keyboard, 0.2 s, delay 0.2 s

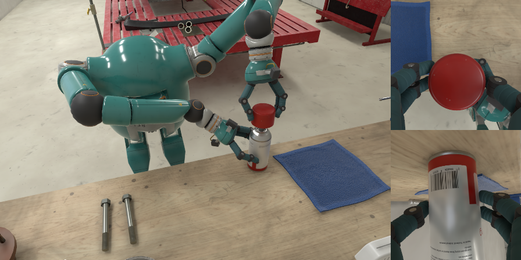R 162 592 627, 82 50 -27, 32 -1 95, 58, tips 0 -40 145, 12 35 147, -12 36 147. L 169 445 621, 8 93 -37, -98 0 -22, 56, tips 0 39 145, 12 -34 146, -12 -36 147. Camera 653, -3 62 78, 100 5 0

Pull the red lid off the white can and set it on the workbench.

R> x13 thumb 0 -30 9 index 0 24 6 middle 0 24 7 L> d7 f1 s35 e6 x15
